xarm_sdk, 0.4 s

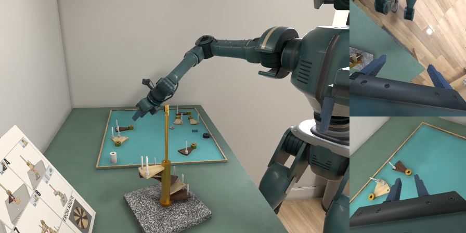R 390 -614 81, 21 -64 -74, -95 -32 0, 35. L 379 174 292, 0 0 -100, 0 100 0, 110. Base. Camera 936 307 504, -59 -72 -37, -78 62 2
right.set_servo_cartesian([390.2, -613.7, 80.8, -179.8, -42.2, -71.6])
right.set_gripper_position(269)
left.set_servo_cartesian([378.6, 173.7, 291.9, -180.0, 0.1, -179.9])
left.set_gripper_position(850)
base.move(0.0, 0.0, 0.0)

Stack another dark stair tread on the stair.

right.set_servo_cartesian([402.3, -651.1, 36.5, -179.7, -42.2, -71.6])
left.set_servo_cartesian([378.7, 173.6, 291.8, -180.0, 0.1, -179.9])
base.move(0.2, 0.0, 0.0)
